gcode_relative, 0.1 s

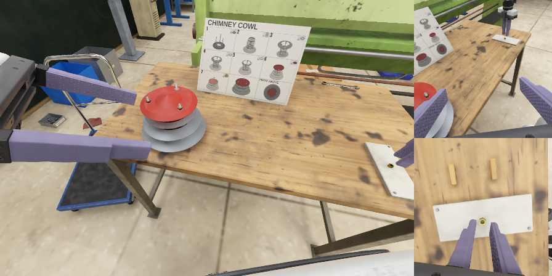R 344 -621 58, 0 0 -100, -82 58 0, 24. L 349 79 298, 21 -83 -52, -95 -29 8, 128. Base. Camera 147 -10 474, 64 -8 -76, -13 -99 0

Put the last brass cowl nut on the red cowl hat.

T1 G91 G1 X-0.1 Y-0.1 Z-7.4 A0.1 B0.0 C0.1 S24.4
